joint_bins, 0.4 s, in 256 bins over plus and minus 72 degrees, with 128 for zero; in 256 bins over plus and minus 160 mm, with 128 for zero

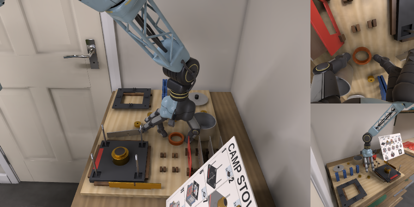R joints 11 58 31 94 -38 40 -117, 757 141 39, -2 3 -100, -91 42 3, 67, tips 0 -46 176, 30 125 157, 0 44 178, -30 125 157. Torso joints 588. Base. Camera 646 -483 634, 5 81 -58, 100 -7 -2

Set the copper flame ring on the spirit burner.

128 128 128 128 128 128 128 92 128 134 128 128 128 128 128 122 128 128 128 128 128 128 128 128
